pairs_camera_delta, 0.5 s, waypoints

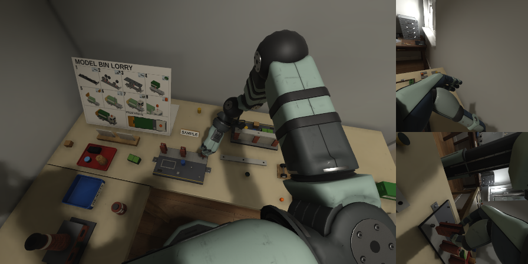R 24 68 690, -47 38 80, -25 81 -53, 8, tips 13 24 104, 13 52 105, 6 38 53, -9 36 47. L -525 104 314, -73 -11 68, 39 -88 27, 81, tips 13 10 103, 18 -89 104, 3 -89 105, -11 -90 102. Base. Head -18 57. Camera 1563, 0 -54 -84

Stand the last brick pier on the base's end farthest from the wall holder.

R: position x=+0 y=+8 z=+10 rotation rx=-0.1 ry=-0.8 rz=-1.3 grip=-8 thumb thumb_x=+1 thumb_y=+12 thumb_z=-3 index index_x=+2 index_y=-11 index_z=-3 middle middle_x=+0 middle_y=+0 middle_z=+0 ring ring_x=+0 ring_y=+0 ring_z=+0 | L: position x=+0 y=+0 z=+0 rotation rx=+0.1 ry=+0.0 rz=+0.0 | base forward=+0 left=+0 turn_left=+0.0 | head pan=+0.1 tilt=+0.0
